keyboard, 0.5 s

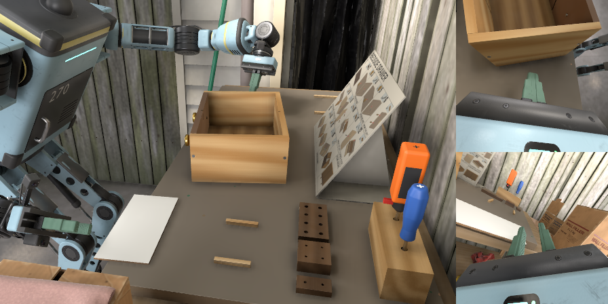R -289 472 593, 93 -14 -33, -33 -69 -64, 27. L 80 422 1246, -26 79 -55, -90 0 43, 0. Base. Camera 551, 0 46 89, 100 0 0

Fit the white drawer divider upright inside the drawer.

R> a22 f30 w40 k28 q15 j8
